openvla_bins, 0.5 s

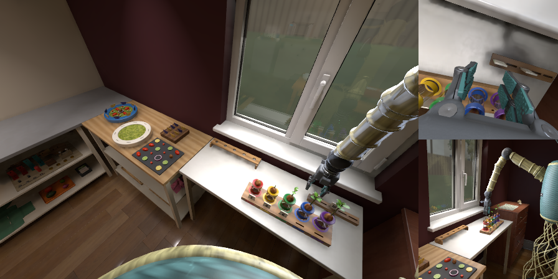R 549 250 827, 1 74 68, 81 39 -44, 56. Base. Camera 1668, 0 -75 -67

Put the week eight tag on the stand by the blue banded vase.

148 153 142 127 130 129 127 128 128 128
